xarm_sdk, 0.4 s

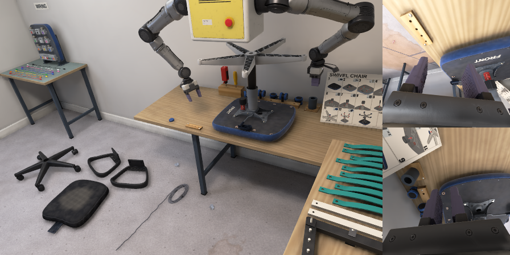R 397 -330 898, -1 0 -100, -100 -2 1, 18. L 152 354 818, -7 -37 -93, 87 -48 13, 61. Base. Camera -1225 -672 1640, 67 53 -52, 55 -82 -14
right.set_servo_cartesian([396.7, -329.9, 898.2, 179.7, -0.1, -89.0])
right.set_gripper_position(160)
left.set_servo_cartesian([152.4, 354.0, 817.8, 172.2, 20.4, 58.1])
left.set_gripper_position(551)
base.move(0.0, 0.0, 0.0)

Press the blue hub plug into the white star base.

right.set_servo_cartesian([396.4, -329.8, 898.4, 179.6, -0.1, -89.0])
left.set_servo_cartesian([107.9, 419.6, 742.2, 176.9, 6.3, 60.2])
base.move(-0.1, 0.2, 0.0)
